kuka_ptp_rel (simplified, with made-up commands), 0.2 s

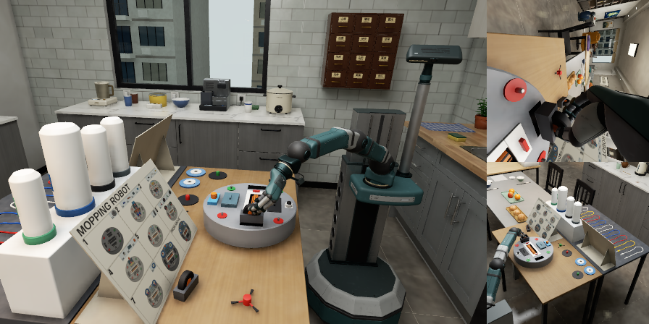R joints 45 54 37 33 -60, 629 -601 998, -2 -71 -70, 100 -3 -1, 12, tips 15 32 124, 24 59 126, 6 59 125. Torso joints 473. Base. Camera 1482 -583 1495, -93 -6 -37, -7 100 2

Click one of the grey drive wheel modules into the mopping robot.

PTP_REL {A1 0.04, A2 0.17, A3 0.13, A4 -0.29, A5 -0.02}
GRIP(0.5)
